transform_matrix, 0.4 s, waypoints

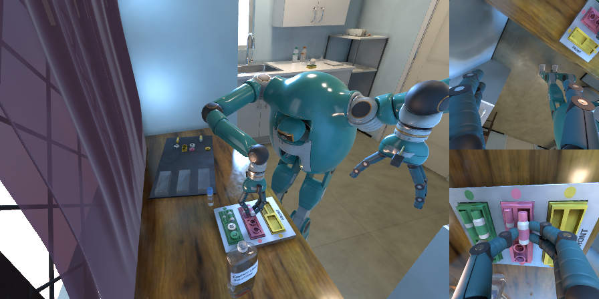R 463 61 47, 14 5 -99, -88 46 -10, 14, tips 0 -17 145, 12 14 146, -12 14 147. L 341 398 303, 0 0 -100, 0 -100 0, 126, tips 0 75 145, 12 -74 147, -12 -74 147. Base. Camera 935 433 689, -57 -63 -53, -73 68 -2
right matrix: -0.447 -0.883 0.141 0.463 -0.888 0.457 0.047 0.061 -0.106 -0.104 -0.989 0.047; gripper: 0.014; thumb: 0.000 -0.017 0.145; index: 0.012 0.014 0.146; middle: -0.012 0.014 0.147
left matrix: 1.000 0.000 0.000 0.341 0.000 -1.000 0.000 0.398 0.000 0.000 -1.000 0.303; gripper: 0.126; thumb: 0.000 0.075 0.145; index: 0.012 -0.074 0.147; middle: -0.012 -0.074 0.147
base: 0.000 0.000 0.000

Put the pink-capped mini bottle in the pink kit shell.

right matrix: -0.449 -0.889 0.092 0.463 -0.893 0.447 -0.042 0.060 -0.004 -0.101 -0.995 0.044; gripper: 0.000; thumb: 0.000 -0.007 0.142; index: 0.012 0.008 0.144; middle: -0.012 0.007 0.144
